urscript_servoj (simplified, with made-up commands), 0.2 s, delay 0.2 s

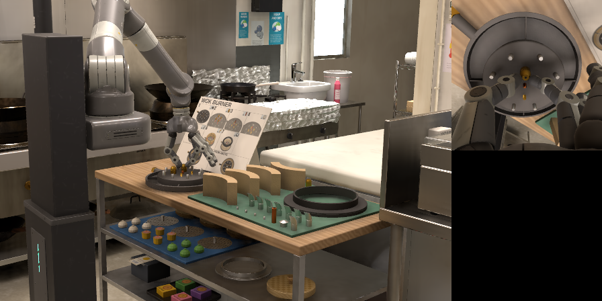R joints -66 54 -38 105 36 43 29, 495 302 73, 3 -4 -100, 76 -64 5, 11, tips 0 -20 175, 30 108 169, 0 14 177, -30 108 169. Torso joints 889. Camera -743 -1751 632, 56 80 -21, 82 -57 1
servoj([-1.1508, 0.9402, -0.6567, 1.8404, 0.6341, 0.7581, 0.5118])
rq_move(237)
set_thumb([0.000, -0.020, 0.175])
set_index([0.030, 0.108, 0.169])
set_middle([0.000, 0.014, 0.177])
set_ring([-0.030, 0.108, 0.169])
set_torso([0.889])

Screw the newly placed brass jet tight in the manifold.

servoj([-1.2779, 1.0845, -0.8688, 1.7807, 0.7571, 0.9975, 1.2776])
rq_move(255)
set_thumb([0.000, -0.016, 0.174])
set_index([0.030, 0.107, 0.169])
set_middle([0.000, 0.012, 0.176])
set_ring([-0.030, 0.107, 0.170])
